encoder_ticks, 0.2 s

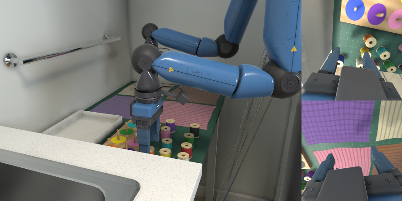R joints 1 9 98 0 -106 -1, 487 -226 112, 0 0 -100, 0 -100 0, 94. L joints 12 -11 116 0 -105 -17, 355 272 95, 0 0 -100, -9 -100 0, 60. Torso joints 751. Base. Camera 180 846 437, 26 -90 -35, -96 -27 -3
2065,2148,3158,2048,838,2031,94,2179,1919,3372,2046,852,1858,60,751,0,0,2048

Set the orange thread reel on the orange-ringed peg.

2066,2146,3160,2048,838,2031,94,2134,1881,3380,2049,886,1904,48,751,0,0,2048
